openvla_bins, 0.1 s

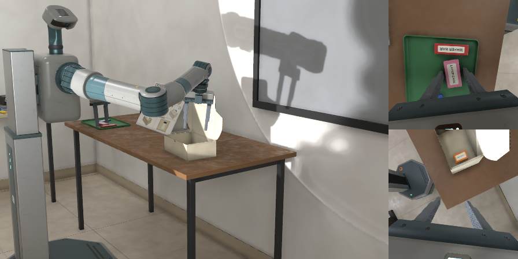R 6 -14 2216, -10 92 39, 99 10 1, 80. L -586 -40 3190, 8 99 14, -68 15 -71, 62. Base. Camera 652, 0 -98 -21

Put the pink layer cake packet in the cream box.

128 128 128 128 128 128 160 128 128 128 128 128 128 61 128 128 128
